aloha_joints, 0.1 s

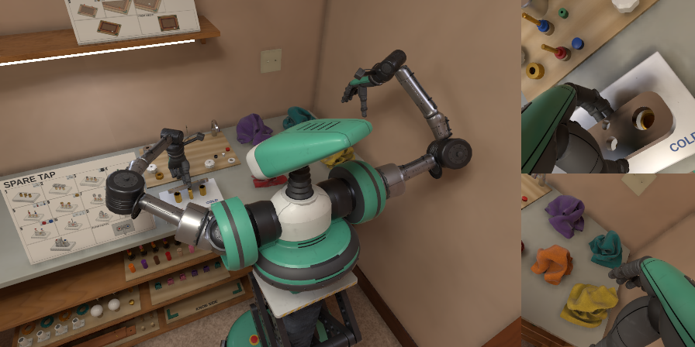R joints 52 108 10 113 113 -97 25, 331 -372 388, 0 0 -100, 100 0 0, 96, tips 15 -12 123, 21 106 124, 4 106 125, -13 107 122, -28 104 102. L joints 129 53 -121 95 106 -80 38, 491 247 94, -56 -2 -82, -83 0 57, 54, tips 15 -12 124, 24 -81 125, 6 -81 125, -10 -40 58, -21 -40 53. Torso joints 212. Base. Camera -439 333 920, 69 -30 -66, -40 -92 0
[2.246, 0.919, -2.105, 1.663, 1.847, -1.389, 0.655, 0.56, 0.015, -0.012, 0.124, 0.024, -0.081, 0.125, 0.006, -0.081, 0.125, -0.010, -0.040, 0.058, -0.021, -0.040, 0.053, 0.907, 1.891, 0.175, 1.964, 1.972, -1.693, 0.429, 1.00, 0.015, -0.012, 0.123, 0.021, 0.106, 0.124, 0.004, 0.106, 0.125, -0.013, 0.107, 0.122, -0.028, 0.104, 0.102, 0.212, 0.000, 0.000, 0.000]

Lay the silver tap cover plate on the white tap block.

[2.283, 0.962, -2.097, 1.727, 1.801, -1.367, 0.689, 0.41, 0.016, -0.034, 0.121, 0.023, -0.069, 0.124, 0.006, -0.070, 0.122, -0.010, -0.040, 0.057, -0.021, -0.040, 0.052, 0.910, 1.890, 0.175, 1.965, 1.972, -1.694, 0.430, 1.00, 0.015, -0.012, 0.123, 0.021, 0.106, 0.124, 0.004, 0.106, 0.125, -0.013, 0.107, 0.122, -0.028, 0.104, 0.102, 0.212, 0.000, 0.000, 0.000]
